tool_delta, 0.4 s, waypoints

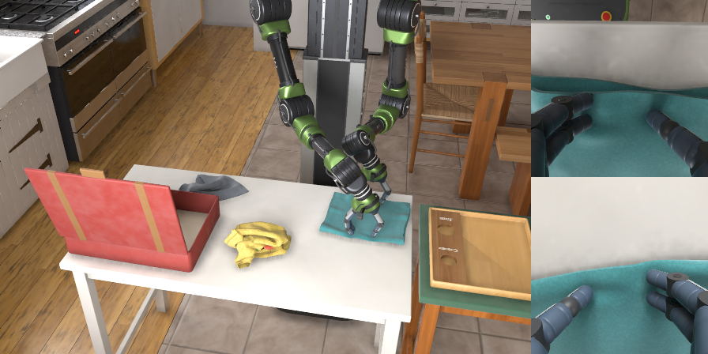R 305 1210 1464, -1 100 0, -95 0 30, 52, tips 0 -35 146, 12 34 146, -12 34 146. L 361 1210 1642, 0 100 0, 96 0 -30, 52, tips 0 36 145, 12 -34 147, -12 -34 147. Base. Camera 1232, -1 56 83, 100 1 0

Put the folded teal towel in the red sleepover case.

R500501504500500500492t500505500i500496501m500496501 L499500503500500500491t500495501i500504500m500504500 B500500500
